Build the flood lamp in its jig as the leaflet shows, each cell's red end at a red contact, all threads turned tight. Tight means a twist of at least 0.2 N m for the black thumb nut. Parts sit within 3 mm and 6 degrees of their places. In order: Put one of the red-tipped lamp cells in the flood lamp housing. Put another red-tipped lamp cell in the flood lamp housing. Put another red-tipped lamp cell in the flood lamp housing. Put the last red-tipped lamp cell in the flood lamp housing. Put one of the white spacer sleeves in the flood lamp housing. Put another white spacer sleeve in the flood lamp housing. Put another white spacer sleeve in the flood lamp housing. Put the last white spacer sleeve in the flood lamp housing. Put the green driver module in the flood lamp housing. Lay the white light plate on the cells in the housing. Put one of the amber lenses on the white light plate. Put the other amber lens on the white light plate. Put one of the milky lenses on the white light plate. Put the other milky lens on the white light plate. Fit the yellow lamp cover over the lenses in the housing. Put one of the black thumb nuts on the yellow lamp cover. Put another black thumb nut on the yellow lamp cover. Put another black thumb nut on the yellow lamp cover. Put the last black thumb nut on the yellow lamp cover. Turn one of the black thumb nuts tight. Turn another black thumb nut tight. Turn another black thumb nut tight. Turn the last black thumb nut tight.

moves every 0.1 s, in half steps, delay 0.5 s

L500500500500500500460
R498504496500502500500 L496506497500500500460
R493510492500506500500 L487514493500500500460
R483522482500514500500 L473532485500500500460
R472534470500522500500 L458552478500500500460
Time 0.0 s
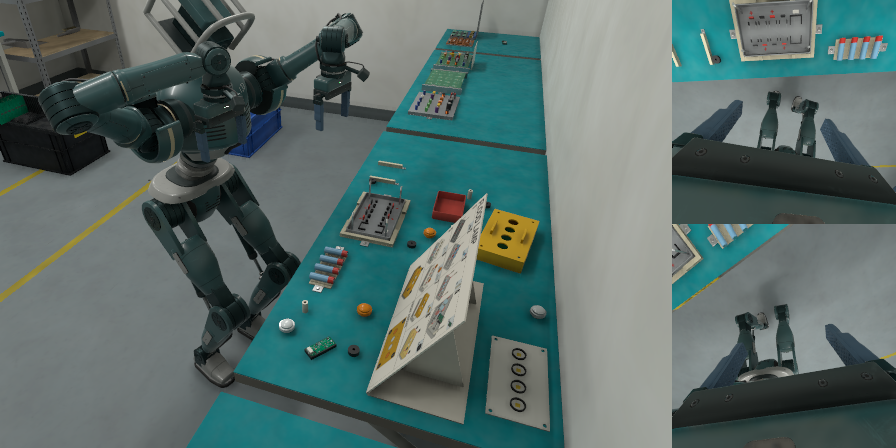C534 R439629512499600500443499418110e376587473 L504629562500600501443501418110e513586634

R462546457500530500500 L441570468500498500460
R453558448500536500500 L429584462500498500460e500506445
R449564444500540500500 L422592458498498501500e497510433
R448566442500542500500 L421594459e495516425
R447566440500542500500 L428586460e493518424
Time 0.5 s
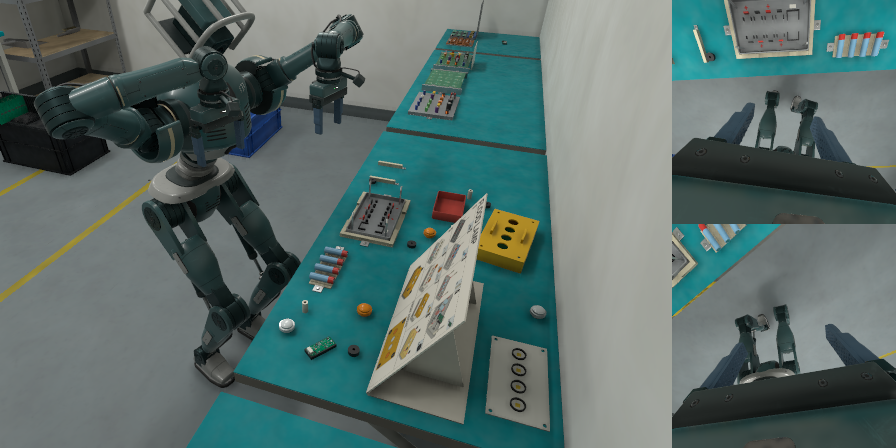C534 R436632509499600500437499422110e373589472 L500634559500600501443501418074e513586633

R447566440500542500500 L438576466e488518429
R446566443498540501500 L449558473498498501500
R447564445498540501500 L465542483
R453558448497538499500 L480526488
R461548458499530498500 L489514492
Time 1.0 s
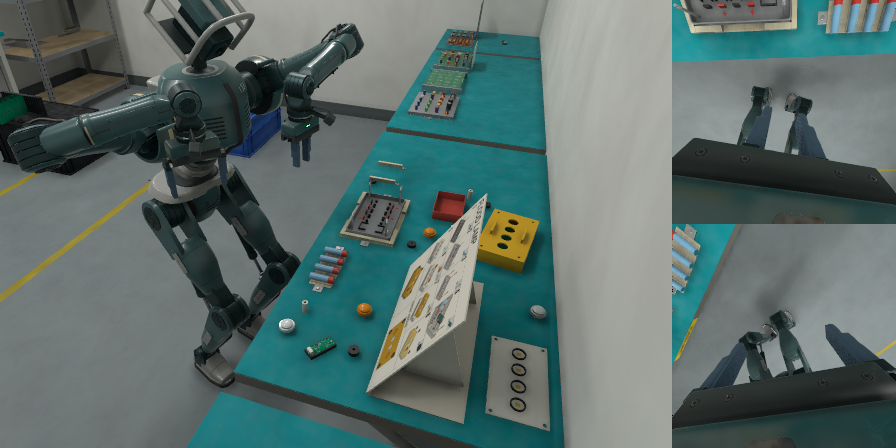C534 R423648495500600501414500449110e357606469 L481657549501600501444501417030e513589617

R471536468500522500500
R480524477498516501500
R487514484498510501500 L500500500
R493508492500506500500
R497504495
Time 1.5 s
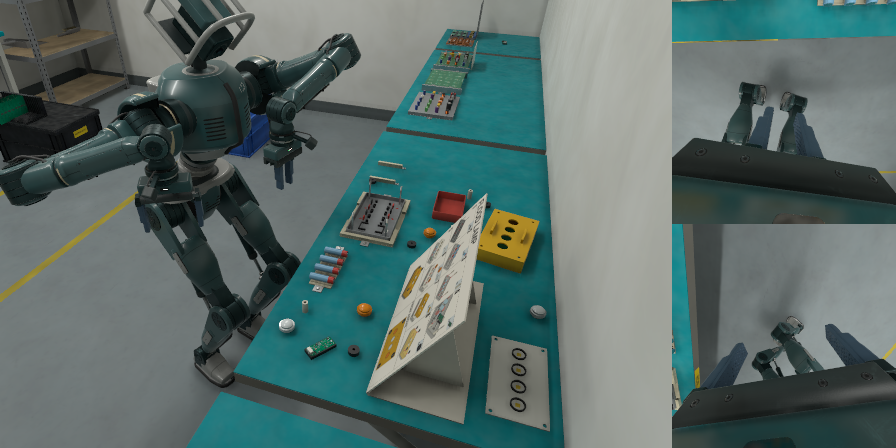C534 R410665481500600500402500483110e339629474 L471670543500600500445500416030e511593603

R499502498
hold
hold
B501500501
B509498508
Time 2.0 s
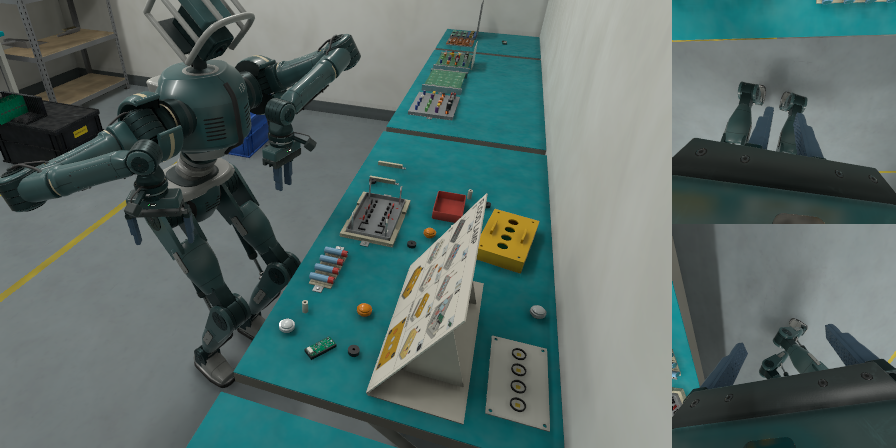C534 R406670476500600500400500494110e333636479 L470670543500600500445500416030e510594603

B522494520
B537491534
B549489544
B556488550
B558488552
B556488551
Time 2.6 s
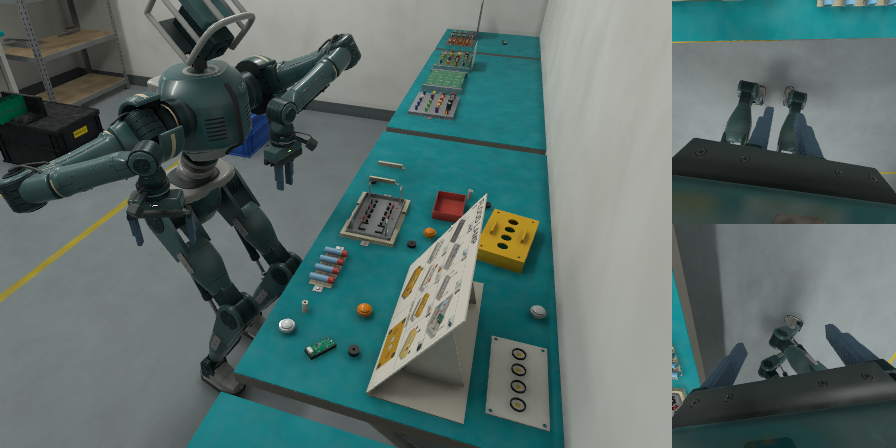C534 R408670475501600500400501492110e335636478 L472670543501600499446500416030e511594602

B550490545
B539492535
B524495523
B509497510
hold
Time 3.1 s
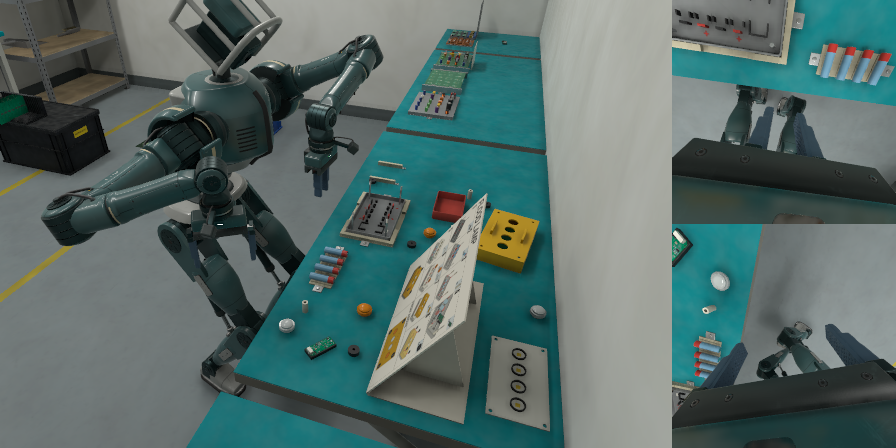C534 R449670457500600500403500475110e372636450 L500670535500600500462500408030e527594601

hold
hold
hold
hold
hold
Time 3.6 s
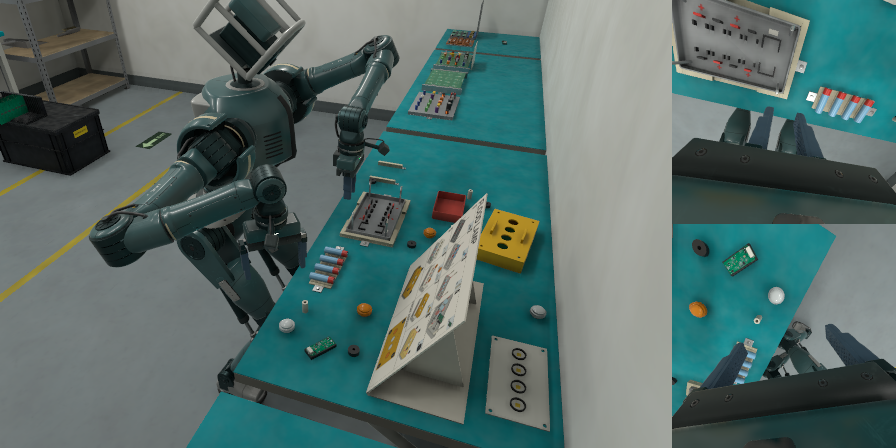C534 R472670451500600500406500466110e402636434 L516670533500600500471500404030e538594602

L498508492
L494516483
L487532468
L483546453
L477562435
L473568426
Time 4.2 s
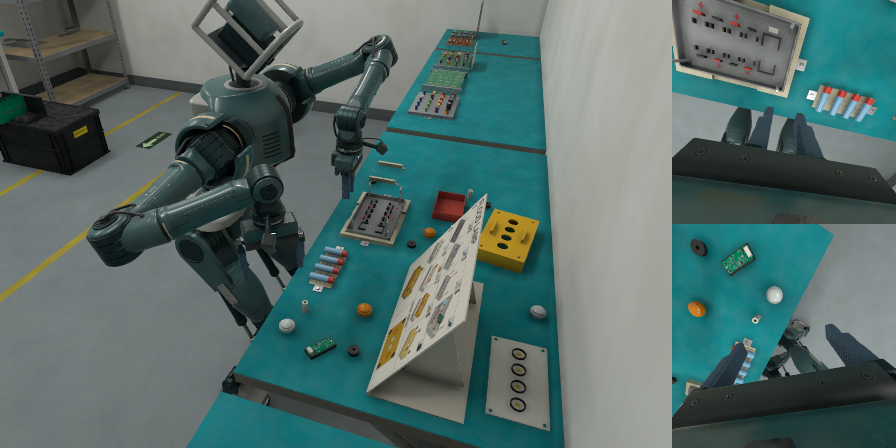C534 R471670451500600500406500466110e401636434 L515670534500600500470500404030e537594602

L474566432
L479558443
L487546462
L493536479
L498524492
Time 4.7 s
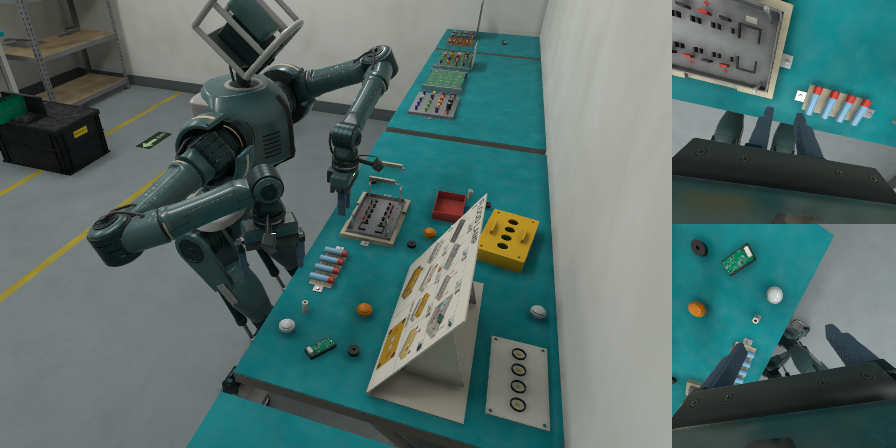C534 R472670451500600500406500466110e401636434 L512680523500600500471500404030e537599589

L500514498e497500495
hold
hold
hold
hold
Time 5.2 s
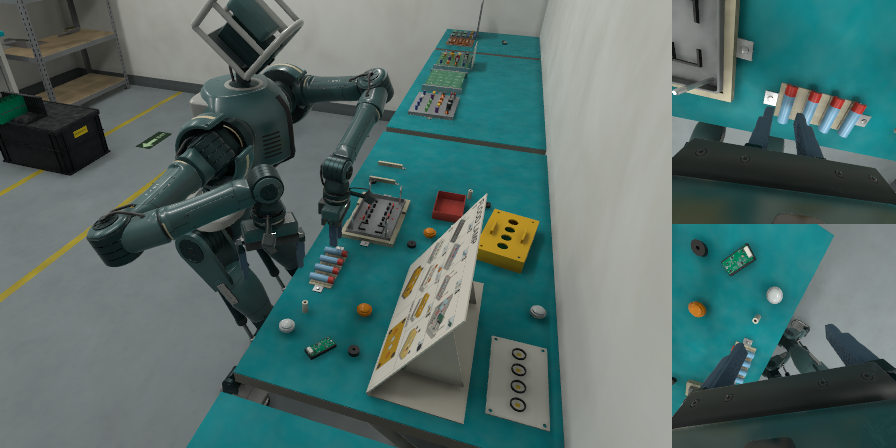C534 R472670451500600500406500466110e401636434 L507694510500600500471500404030e533610574

hold
L503508497500504500500
L505518495500506500500
L503524495
L502526498
L502520500
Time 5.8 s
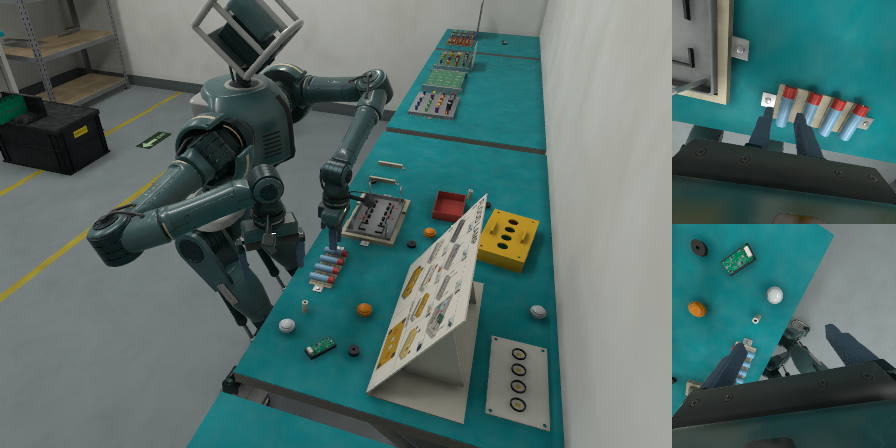C534 R472670451500600500406500466110e401636434 L507696510500600500471500404030e532610573

L500512500
hold
hold
L500500500500500500470
hold
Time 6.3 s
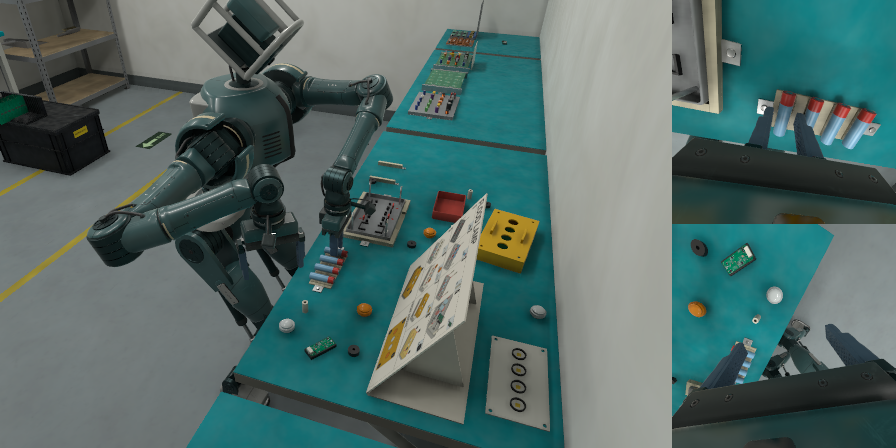C534 R472670451500600500406500466110e401636434 L508701509500600500468500405030e532613572

hold
hold
hold
hold
hold
hold
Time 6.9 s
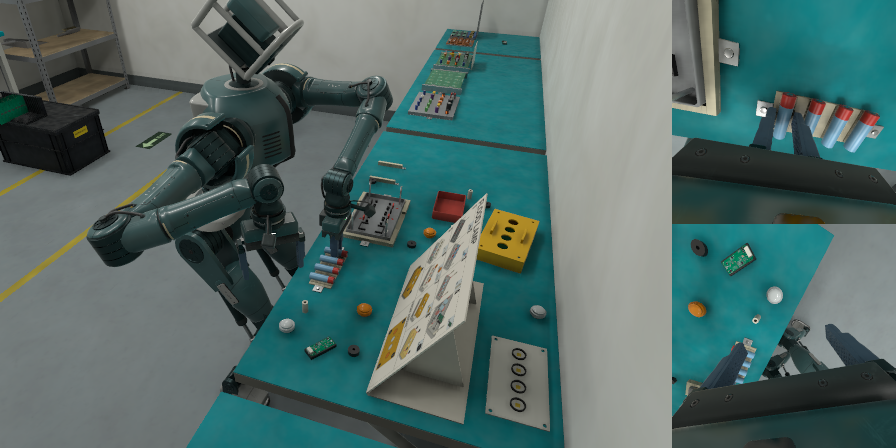C534 R472670451500600500406500466110e401636434 L508702509500600500468500405019e532614571

L500490500
L500476502
L509458512
L516444525
L531432546
L544428566
L553430582
L560440591e518460609
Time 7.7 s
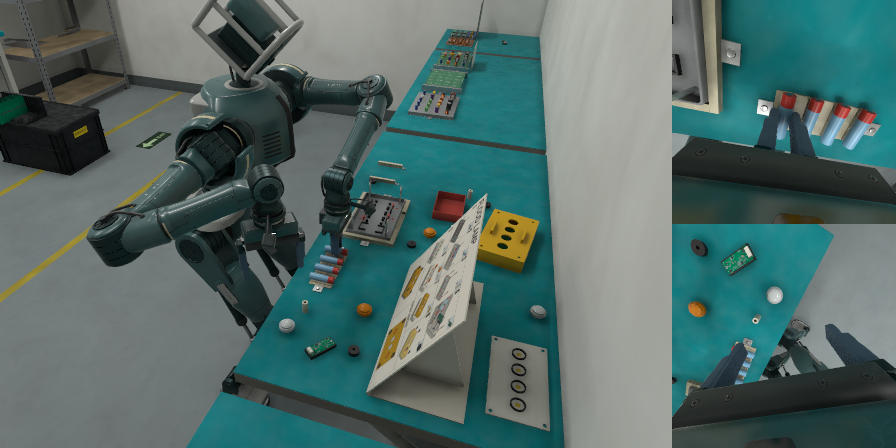C534 R472670451500600500406500466110e401636434 L508700509500600500468500405016e532612572

L563464597e515474611
L568490600e513494612
L568520601e510512606
L562544593502500498500
L547558573
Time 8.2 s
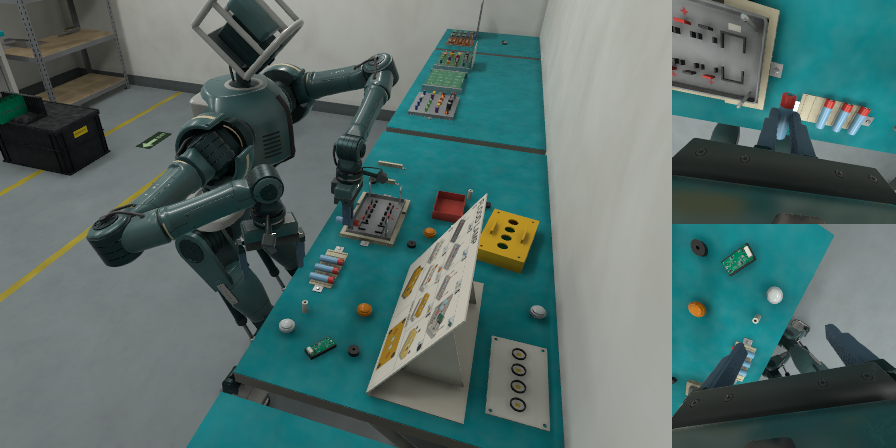C534 R472670451500600500406500466110e401636434 L517682523501600499468499405016e538602590

L534562552
L521554530
L511540514
L503524505
L500512502
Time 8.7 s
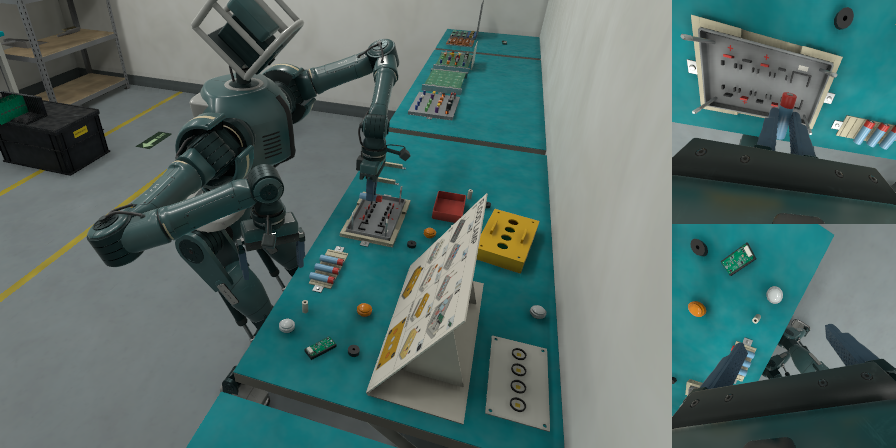C534 R472670451500600500406500466110e401636434 L534682549500600499468500405016e541601619

L500506500
hold
hold
hold
hold
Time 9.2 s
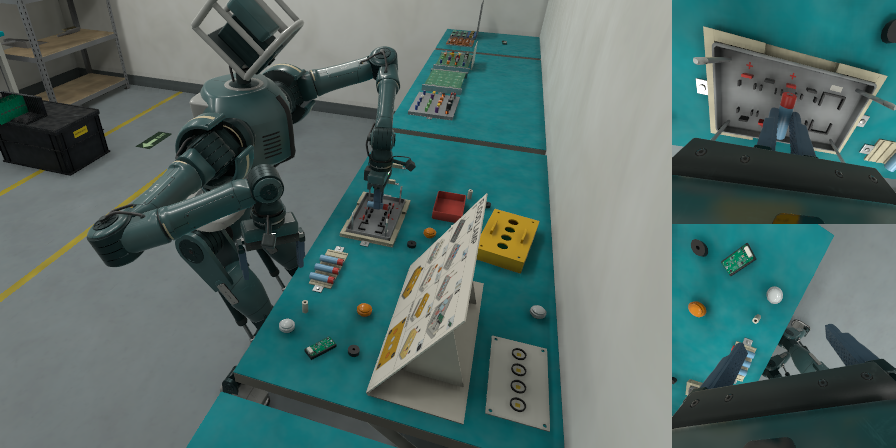C534 R472670451500600500406500466110e401636434 L539695557501600500468500405016e543608625

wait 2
L499504496
L501510494
L501514496
L500516500
L500512502
L500508500
hold
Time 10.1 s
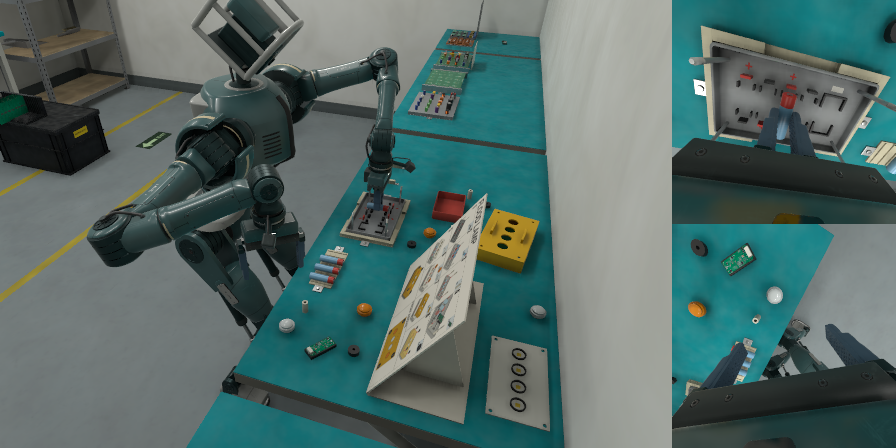C534 R472670451500600500406500466110e401636434 L539696557501600500468500405016e543609624

hold
hold
L500504500
L500510500
L500510500
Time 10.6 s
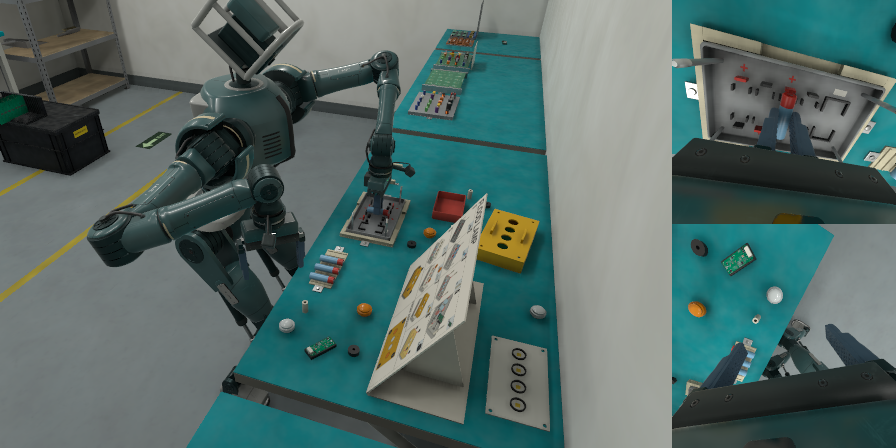C534 R472670451500600500406500466110e401636434 L539699556501600500468500405016e543610623

L500508500498498500510
L500504500498498500505
L500502500500500500500
L500500500
L500498500
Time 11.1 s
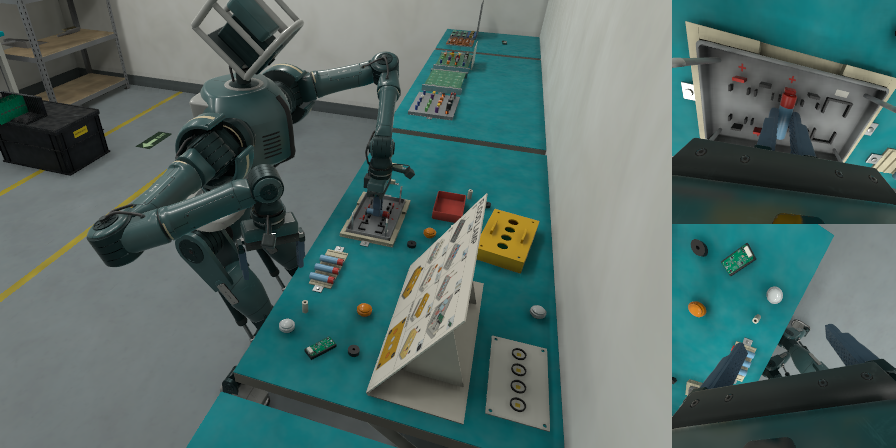C534 R472670451500600500406500466110e401636434 L539701556501600500468500405016e544611622

L500488500e498488498
L500474498500500500507
L494458491
L485446481
L469440454500502500500
